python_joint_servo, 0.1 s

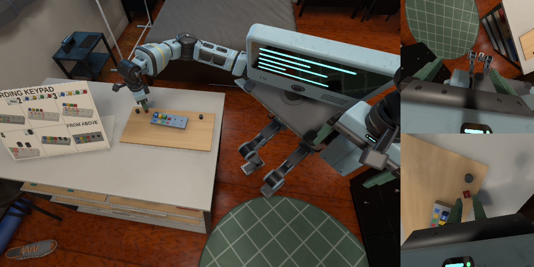R joints 145 57 -98 75 -83 99 -151, 588 -449 54, 0 0 -100, -19 -98 0, 24. L joints 30 145 53 88 151 -114 44, 355 248 373, 0 0 -100, 0 -100 0, 110. Torso joints 235. Base. Camera 693 236 766, -27 -47 -84, -83 56 -4
right.servo_j([2.528, 0.995, -1.706, 1.312, -1.443, 1.733, -2.636])
right.gripper.move(0.024)
left.servo_j([0.517, 2.527, 0.928, 1.534, 2.628, -1.990, 0.765])
left.gripper.move(0.110)
torso.move(0.235)
base.move(0.000, 0.000, 0.000)

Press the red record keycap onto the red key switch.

right.servo_j([2.513, 1.001, -1.707, 1.322, -1.449, 1.715, -2.639])
